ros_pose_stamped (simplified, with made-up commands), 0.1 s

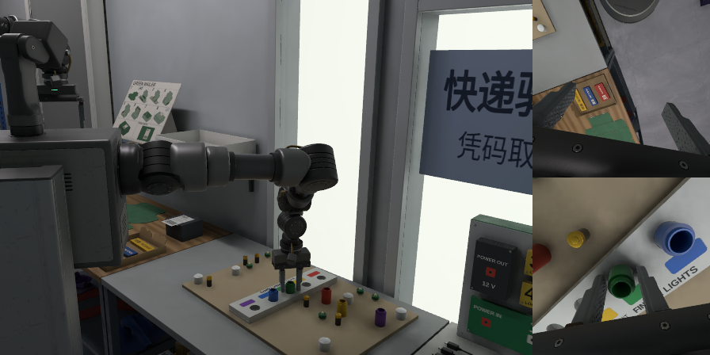R 288 -628 50, 0 0 -100, 0 100 0, 39. L 456 28 540, 0 0 -100, 0 100 0, 110. Base. Camera -973 -303 737, 95 -19 -25, -19 -98 0
right_pose: {position: {x: 0.2877, y: -0.6282, z: 0.0501}, orientation: {x: 0.000, y: 1.000, z: 0.000, w: 0.000}}
right_gripper: {position: 0.0390}
left_pose: {position: {x: 0.4563, y: 0.0276, z: 0.5403}, orientation: {x: 0.000, y: -1.000, z: 0.000, w: 0.000}}
left_gripper: {position: 0.1100}
base: {forward: 0.0000, left: 0.0000, turn_left: 0.000}

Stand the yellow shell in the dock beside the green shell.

right_pose: {position: {x: 0.2877, y: -0.6285, z: 0.0698}, orientation: {x: 0.000, y: 1.000, z: 0.000, w: 0.001}}
left_pose: {position: {x: 0.4561, y: 0.0276, z: 0.5404}, orientation: {x: 0.000, y: -1.000, z: 0.000, w: 0.000}}
base: {forward: 0.0001, left: 0.0000, turn_left: 0.000}
